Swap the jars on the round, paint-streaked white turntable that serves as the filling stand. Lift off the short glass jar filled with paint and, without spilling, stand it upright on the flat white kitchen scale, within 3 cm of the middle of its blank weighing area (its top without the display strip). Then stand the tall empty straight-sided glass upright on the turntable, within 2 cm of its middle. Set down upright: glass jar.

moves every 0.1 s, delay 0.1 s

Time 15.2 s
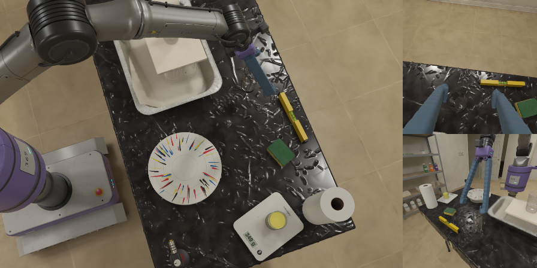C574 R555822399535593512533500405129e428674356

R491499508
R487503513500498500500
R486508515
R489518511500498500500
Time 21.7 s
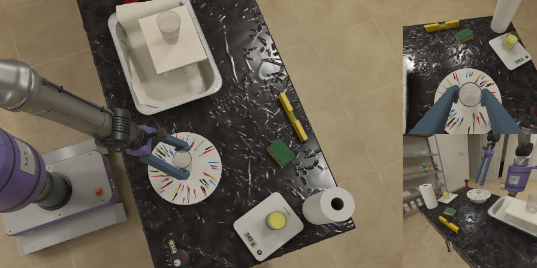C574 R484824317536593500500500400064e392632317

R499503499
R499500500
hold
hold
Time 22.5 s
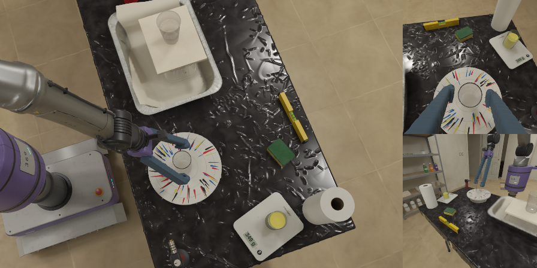C574 R484825317536593500500500400100e393632317

hold
hold
R499494500500500500515
R497487500
R495475500
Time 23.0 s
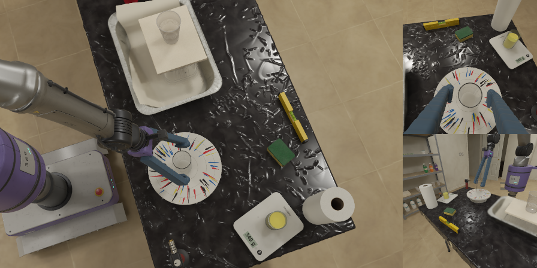C574 R484824317536593500500500400112e391631317

R493461500
R491453500
R491451500
R493458500
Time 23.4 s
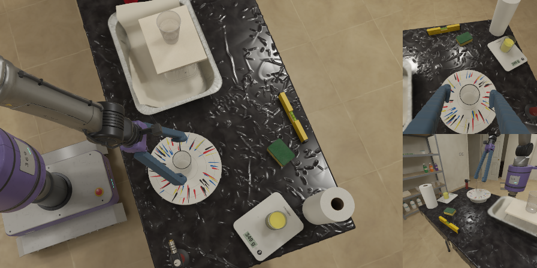C574 R480807317537593500500500400115e375622317

R495470500
R497483500
R499493500
hold
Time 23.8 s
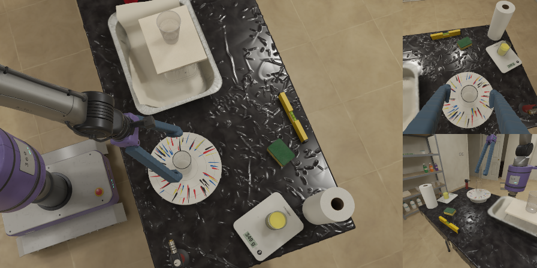C574 R479796317536593500500500400115e367619317

hold
hold
hold
hold
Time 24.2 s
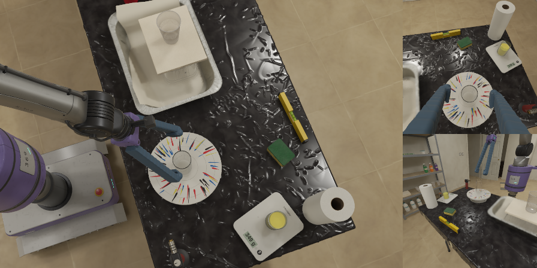C574 R479796317536593500500500400115e367619317

hold
hold
hold
hold
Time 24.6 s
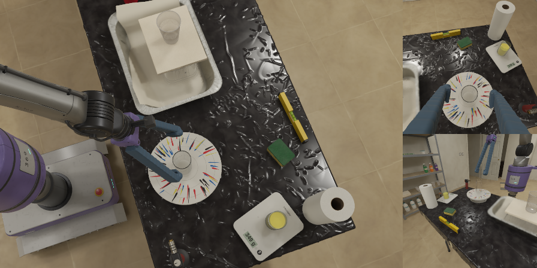C574 R479796317536593500500500400115e368619317

hold
hold
hold
hold
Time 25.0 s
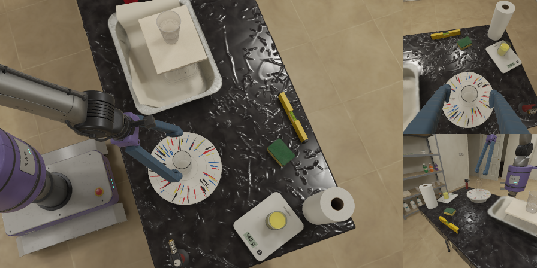C574 R479796317536593500500500400115e368619317

done
